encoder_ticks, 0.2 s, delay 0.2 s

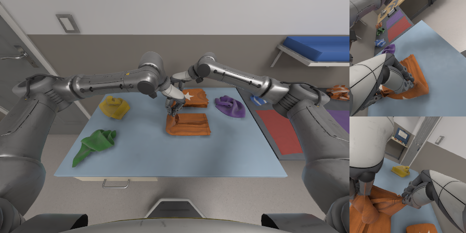R joints 69 44 -58 102 89 -52 -2, 655 3 938, -4 19 -98, 34 93 17, 0, tips 17 42 135, 26 56 136, 7 57 137, -11 51 132. L joints 73 45 -62 125 81 -72 10, 519 10 937, 2 19 -98, -13 97 19, 0, tips 17 -40 135, 26 -53 135, 6 -52 135, -11 -51 131. Torso joints 643. Base. Head 0 48. Camera 135 0 1340, 67 0 -75, 0 -100 0
2833,2551,1390,3208,3062,1454,2022,0,17,42,135,26,56,136,7,57,137,-11,51,132,2884,2562,1345,3470,2969,1224,2165,0,17,-40,135,26,-53,135,6,-52,135,-11,-51,131,643,0,0,2048,2047,2594

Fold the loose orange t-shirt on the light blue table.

2742,2639,1460,3212,3190,1483,1868,0,23,86,110,19,33,123,5,39,128,-11,52,131,2962,2413,1274,3366,2940,1175,2224,0,23,-83,112,18,-29,123,6,-40,128,-11,-52,131,643,0,0,2048,2048,2594
